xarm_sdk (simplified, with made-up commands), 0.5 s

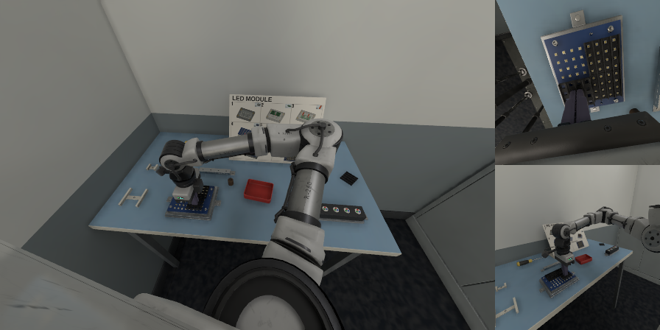R 495 299 57, 0 0 -100, 98 22 0, 1. Base. Camera 247 24 579, 66 20 -72, 29 -96 0
arm.set_servo_cartesian([495.2, 299.5, 57.1, 180.0, -0.1, 102.4])
arm.set_gripper_position(5)
base.move(0.0, 0.0, 0.0)

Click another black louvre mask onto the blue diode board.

arm.set_servo_cartesian([495.8, 297.7, 48.1, 180.0, -0.1, 102.4])
arm.set_gripper_position(0)
base.move(-0.1, -0.1, 0.0)
